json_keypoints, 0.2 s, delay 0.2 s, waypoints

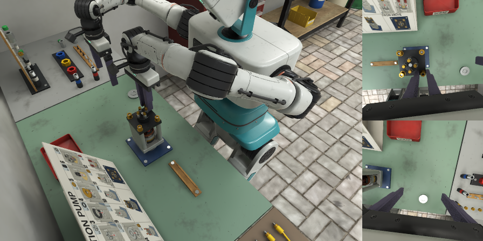R 378 -361 192, 0 0 -100, 4 -100 0, 128. L 332 -121 185, 0 0 -100, 13 -99 0, 23. Base. Camera 574 458 815, -36 -54 -76, -82 57 -1
{"right": {"points": [378.0, -361.9, 312.3, 375.4, -287.3, 192.7, 380.7, -435.2, 191.9]}, "left": {"points": [331.8, -120.6, 304.7, 334.8, -142.4, 184.8, 329.2, -99.7, 184.6]}, "base": [0.0, 0.0, 0.000]}

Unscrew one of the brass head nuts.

{"right": {"points": [378.6, -361.8, 312.4, 375.8, -287.3, 192.8, 381.2, -435.2, 192.1]}, "left": {"points": [331.5, -120.8, 303.6, 323.9, -140.6, 183.6, 339.2, -101.8, 183.5]}, "base": [-0.1, 0.0, 0.000]}
